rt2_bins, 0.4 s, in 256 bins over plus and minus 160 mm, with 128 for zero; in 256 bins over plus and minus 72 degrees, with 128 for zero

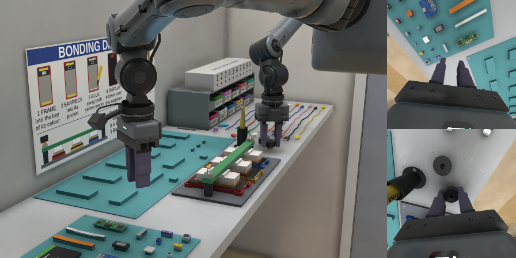R 274 -260 21, 0 0 -100, -86 -51 0, 32. L 360 380 113, 0 0 -100, 82 -57 0, 30. Base. Camera -133 1186 476, 40 -87 -27, -91 -42 0

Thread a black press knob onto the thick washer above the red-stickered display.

0 114 173 157 128 128 128 181 128 128 128 128 128 128 175 128 128 128
